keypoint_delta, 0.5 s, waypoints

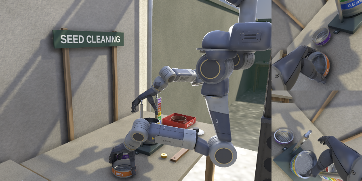R 47 378 1187, -1 100 1, -94 -1 34, 96, tips 15 -19 119, 21 113 120, 4 113 121, -12 113 118, -28 109 99. L -47 538 913, -1 100 0, 64 0 -77, 96, tips 15 12 123, 21 -106 124, 4 -101 126, -13 -98 122, -27 -99 105. Base. Camera 561, 0 21 98, 100 0 0

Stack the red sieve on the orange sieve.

R454517588504500508498500489t500499500i500500500m500500500r500499500l500501499 L501483500492500507506500490t501454502i499525505m501512500r500507501l500500500 B500500500
